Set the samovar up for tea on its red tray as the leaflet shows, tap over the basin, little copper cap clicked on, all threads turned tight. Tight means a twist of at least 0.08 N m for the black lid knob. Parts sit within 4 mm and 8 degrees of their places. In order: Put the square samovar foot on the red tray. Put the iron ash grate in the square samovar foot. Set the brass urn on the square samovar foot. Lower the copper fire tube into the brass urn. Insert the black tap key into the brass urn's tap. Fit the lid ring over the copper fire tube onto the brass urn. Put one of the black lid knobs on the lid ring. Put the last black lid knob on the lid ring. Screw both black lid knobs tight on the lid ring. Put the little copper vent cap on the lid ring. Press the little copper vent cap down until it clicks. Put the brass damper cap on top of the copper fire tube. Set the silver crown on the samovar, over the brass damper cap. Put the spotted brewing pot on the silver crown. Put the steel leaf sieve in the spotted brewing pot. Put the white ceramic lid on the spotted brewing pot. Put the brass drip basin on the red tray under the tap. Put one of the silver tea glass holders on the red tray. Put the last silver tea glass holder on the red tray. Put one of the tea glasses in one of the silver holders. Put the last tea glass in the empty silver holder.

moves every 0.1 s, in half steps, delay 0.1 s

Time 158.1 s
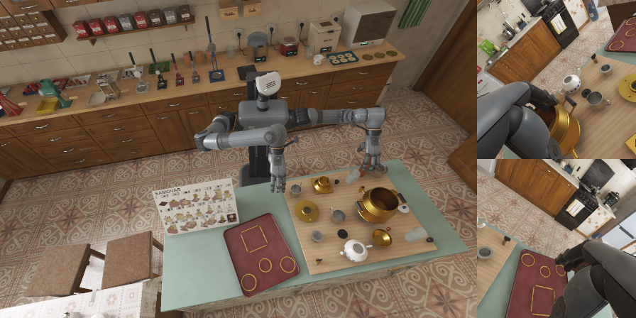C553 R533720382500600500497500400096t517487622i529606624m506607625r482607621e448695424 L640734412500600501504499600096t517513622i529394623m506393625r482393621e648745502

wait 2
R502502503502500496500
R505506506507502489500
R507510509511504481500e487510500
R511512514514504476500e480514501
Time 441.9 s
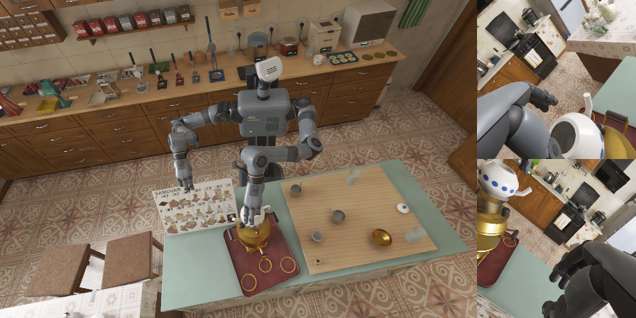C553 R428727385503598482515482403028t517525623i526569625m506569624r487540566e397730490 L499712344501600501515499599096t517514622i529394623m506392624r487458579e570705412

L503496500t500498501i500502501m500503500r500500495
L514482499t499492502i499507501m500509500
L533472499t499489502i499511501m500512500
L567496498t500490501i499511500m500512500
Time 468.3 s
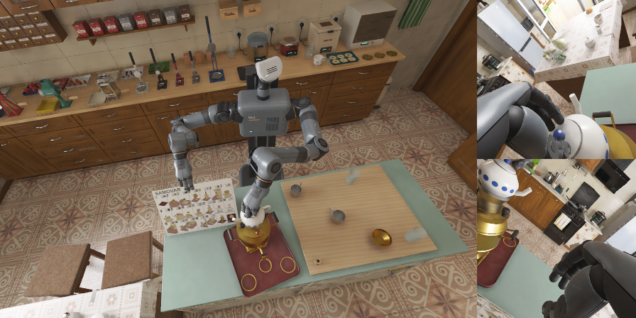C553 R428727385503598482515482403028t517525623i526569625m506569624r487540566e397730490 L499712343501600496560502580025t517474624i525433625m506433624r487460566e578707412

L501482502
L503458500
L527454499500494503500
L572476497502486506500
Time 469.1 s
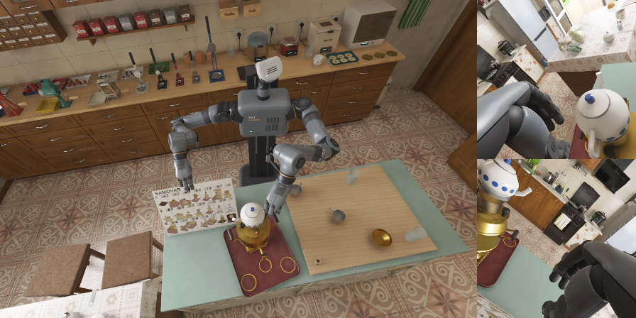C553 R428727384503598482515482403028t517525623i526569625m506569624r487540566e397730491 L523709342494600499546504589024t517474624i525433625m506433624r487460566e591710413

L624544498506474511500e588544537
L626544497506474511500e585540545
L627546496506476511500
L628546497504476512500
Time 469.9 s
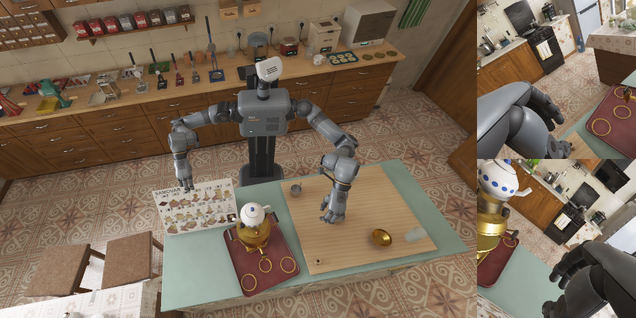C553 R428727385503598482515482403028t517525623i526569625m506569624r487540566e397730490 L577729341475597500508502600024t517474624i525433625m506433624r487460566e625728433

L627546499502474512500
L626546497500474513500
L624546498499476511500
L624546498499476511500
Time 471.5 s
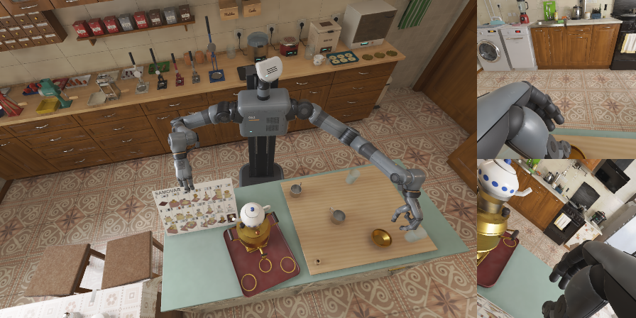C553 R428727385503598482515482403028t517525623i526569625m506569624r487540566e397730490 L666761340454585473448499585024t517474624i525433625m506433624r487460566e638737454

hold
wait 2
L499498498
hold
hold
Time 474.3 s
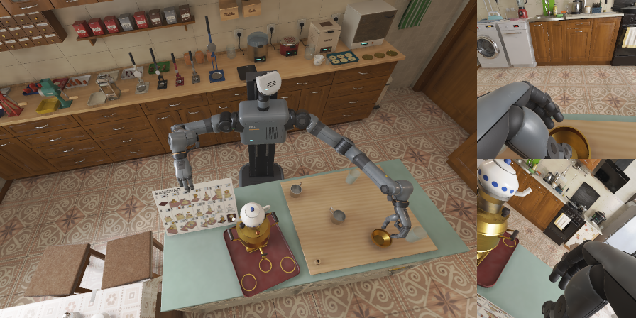C553 R428727385503598482515482403028t517525623i526569625m506569624r487540566e395737484 L664784338455585473448500586037t517480624i526426625m506426625r487460566e637757453

L494520492t500518500i502482500m500482500
Lt500519500i502483500m500482500
Lt500518498i501486500m500482500
Lt500513498i501491500m500487500
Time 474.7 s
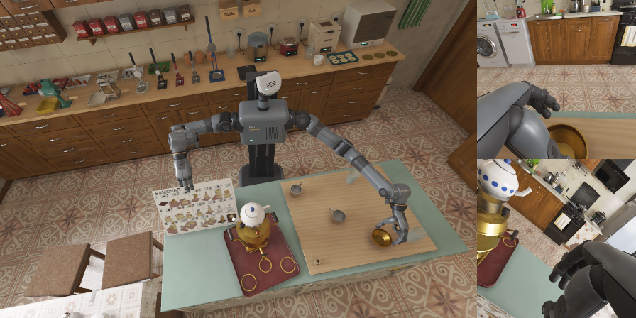C553 R428727384503598482515482403028t517525623i526569625m506569624r487540566e395738484 L663788336454585473449500586082t517503624i528404625m506404625r487460566e635758452

Li501494499
Li500496499
hold
L498504501
L498526501498502501500
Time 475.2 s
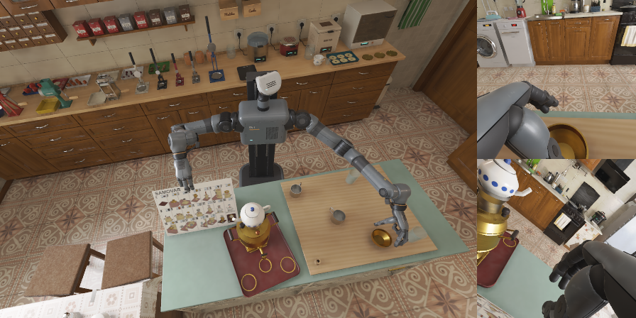C553 R428727384503598482515482403028t517525623i526569625m506569624r487540566e395738484 L663787336454585473449500586096t517512622i529396624m506394625r487460566e635758452

L499548498
L499556498
L499548498
L500530500
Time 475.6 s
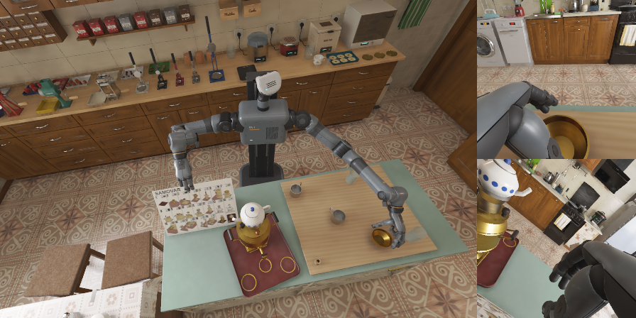C553 R428727384503598482515482403028t517525623i526569625m506569624r487540566e395738484 L663796336454584473450500586096t517512622i529395624m506394625r487460566e634760451

hold
hold
hold
L500502500t500498501i500503501m500502500
L500504500t500496501i500505501m500504500
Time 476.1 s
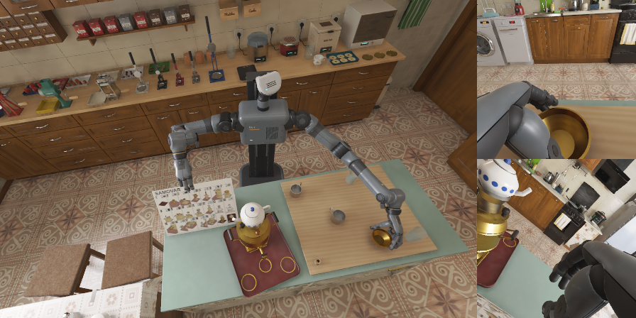C553 R428727385503598482515482403028t517525623i526569625m506569624r487540566e395738484 L663799336454584473450500586096t517512622i529395624m506394625r487460566e633762451

Lm500504500
Lt500493501i499505500m500504500
Lt500495501i500505500m500504500
Lt500501500i500501500m500505500
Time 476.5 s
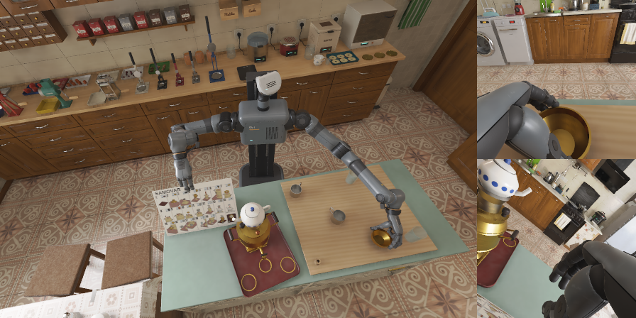C553 R428727384503598482515482403028t517525623i526569625m506569624r487540566e395738484 L663800336454585473450500586093t517509623i528400625m506398625r487460566e633762451

Lt500500501i500501501m500501500
Lt500490503i500505501m500503500r500500499
Lt500480504i499510502m500507501r500500497
Lt500475503i499513501m500511500
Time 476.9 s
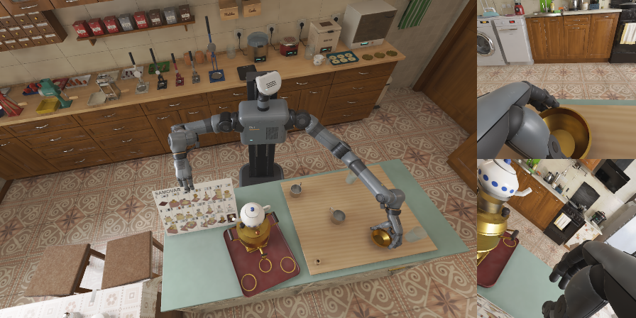C553 R428727384503598482515482403028t517525623i526569625m506569624r487540566e395738484 L663800336454585473450500586092t517509623i528401625m506400625r487460566e633762451

L500498500r500500497
L500490500i499514502m500512500r500500497
L500466500t502479503
L501436504r500500497
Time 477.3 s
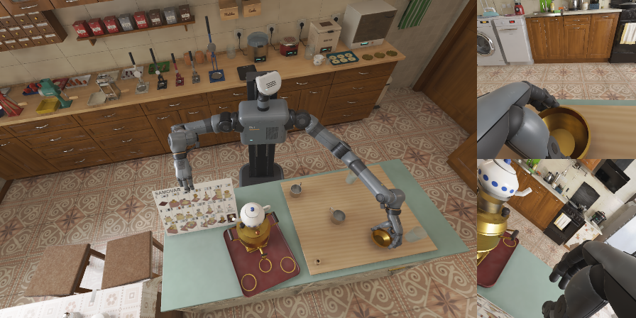C553 R428727384503598482515482403028t517525623i526569625m506569624r487540566e395738484 L663799336454585473450500586086t516504624i528402625m506401625r487460563e633762451

L506400513499502498500
L512378528r500500497
L520374548500506500500
L525382567501508502500
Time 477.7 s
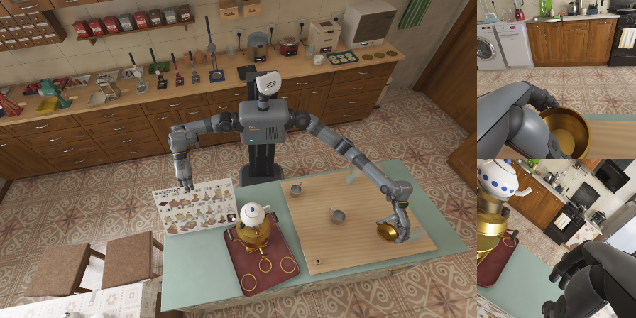C553 R428727384503598482515482403028t517525623i526569625m506569624r487540566e395737484 L664780339454585473450501587087t516505624i528402625m506401625r487460559e637756454

L531388577501510502500r500499498
L535392582500510500500
L535396582500510500500e527454540
L531402577501510502500r500498499e521452532
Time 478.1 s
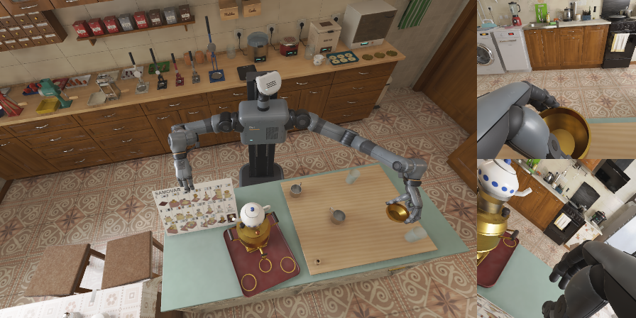C553 R428727384503598482515482403028t517525623i526569625m506569624r487540566e395738484 L670756355453585476456500590087t516505624i528402625m506401625r487459557e644748463

L524420562501508502500e513460523
L517444543500506500500
L509472521
hold
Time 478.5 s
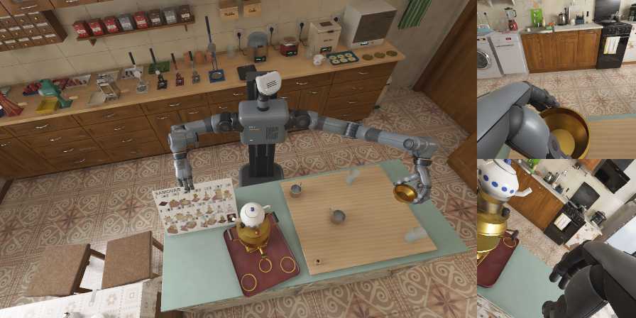C553 R428727385503598482515482403028t517525623i526569625m506569624r487540566e395738484 L675739368452585479461500592087t516505624i528402625m506401625r486457556e648740469

L501500502
hold
B500500499
B498500492
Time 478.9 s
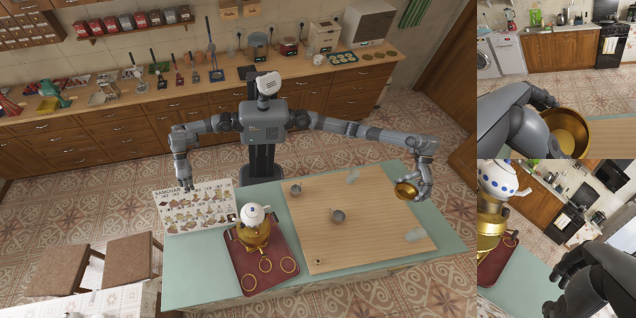C553 R428727384503598482515482403028t517525623i526569625m506569624r487540566e395738484 L676738369451585479461500592087t516505624i528402625m506401625r486457556e648739469

Lt503479503 B495500477
R498500504 L497498500 B491500459
L494496499 B488501445
R494500505 L493496501 B486501436
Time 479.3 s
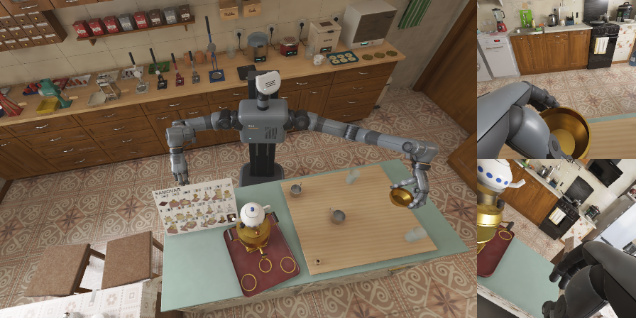C553 R421727392502598482509482402028t517525623i526569625m506569624r487540566e394738494 L668738362450585482467500594087t517505624i528402625m506401625r486457556e645739463

L496498501 B484501432
L500500500 B484501431
B485501434
Lt500480502 B487501441
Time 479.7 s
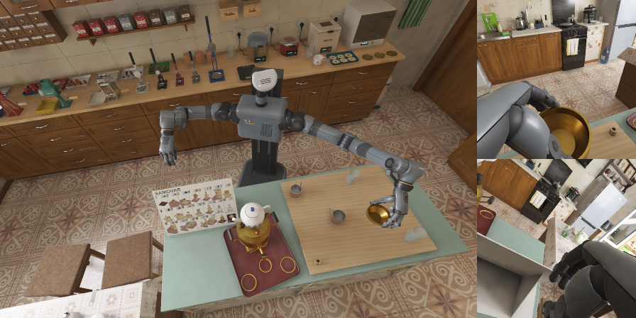C553 R398727426498598482487482403028t517525623i526569625m506569624r487540566e395738527 L631738340447585494489500599087t518505624i528402625m506401625r486457556e635739446

B489501452
B492500467
R503498498 L504500499 B496500483
L506500501 B499500493
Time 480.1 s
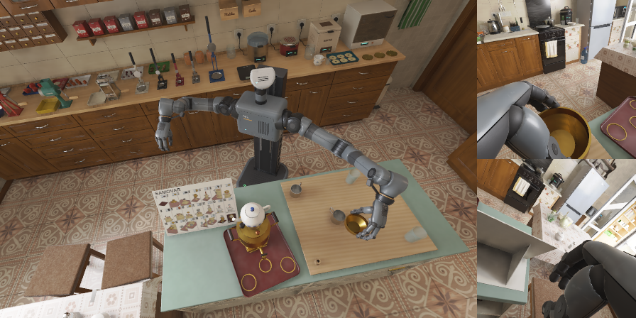C553 R388727448496598482474482405028t517525623i526569625m506569624r487540566e399738551 L608737332447585501502500600086t517505624i528403625m506402625r486457556e624739435

R503500495 L504502499 B501500487
R499502498 B503500470
L494498499 B504500452
B505500439
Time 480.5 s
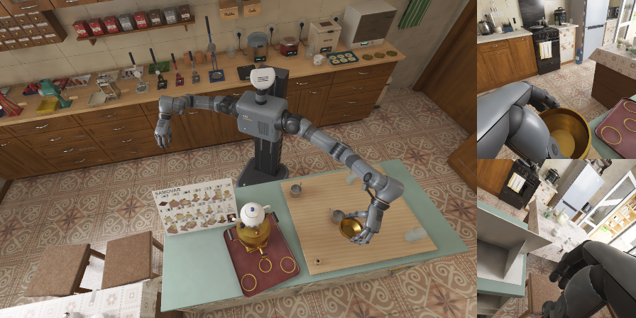C553 R385727455494598483469482407028t517525623i526569625m506569624r487540566e401738556 L598738327447585504508500600086t516505624i528403625m506402625r486457556e621739431

R495502504 L493496501 B506500432
B507500429
B507500428
B506500431
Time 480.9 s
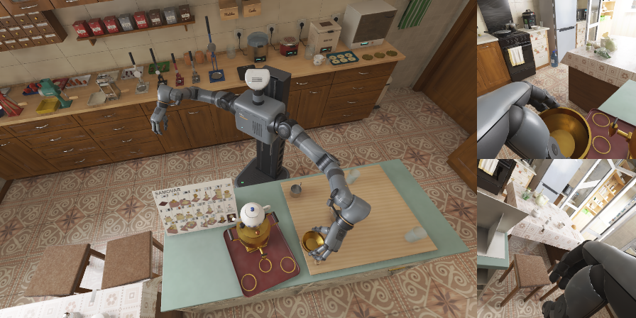C553 R372727483491598484451482415028t517525623i526569625m506569624r487540566e409738578 L555738314449585515528500596086t516505624i528403625m506402625r486457556e600739412

B506500437
B505500447
B504500461
R503498498 L504500499 B502500476
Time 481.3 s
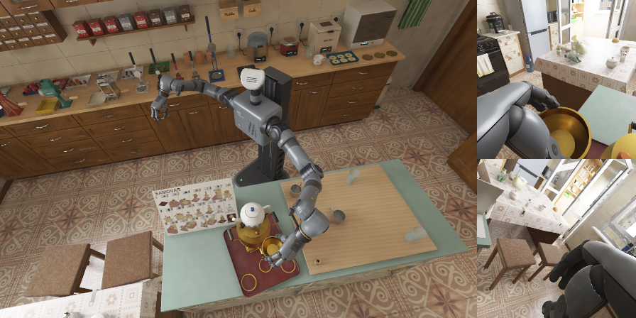C553 R366728509489598486436482425028t517525623i526569625m506569624r487540566e420738597 L516737310453585524545500590086t516505624i528403625m506402625r486457556e576739397

L507500499
R503498498 L508500501
hold
hold
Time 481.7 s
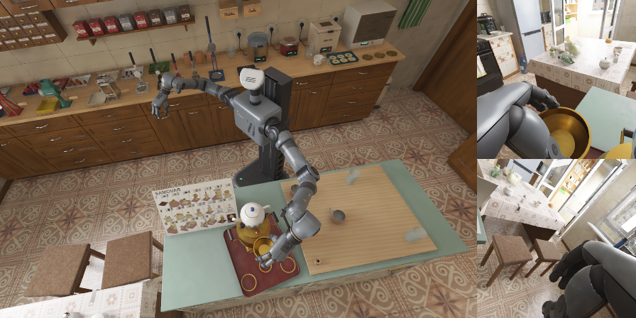C553 R367727513488598486434482427028t517525623i526569625m506569624r487540566e423738601 L511738311453585525547500588086t516505624i528403625m506402625r486457556e571739395

L497498500t503480503
hold
hold
hold
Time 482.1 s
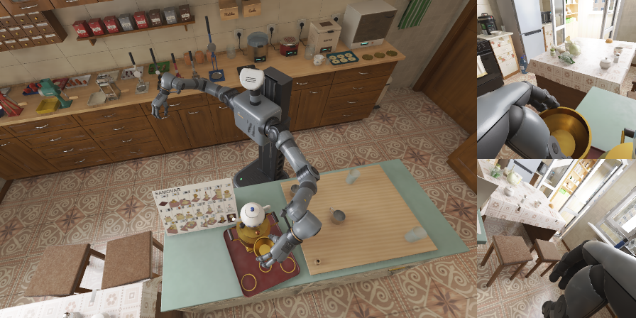C553 R366727513488598486434482427028t517525623i526569625m506569624r487540566e423738601 L511738310453585525547500588086t518505624i528403625m506402625r486457556e571739395

L516514488
L530534473
L543560461500498500500t500480502
L551580452
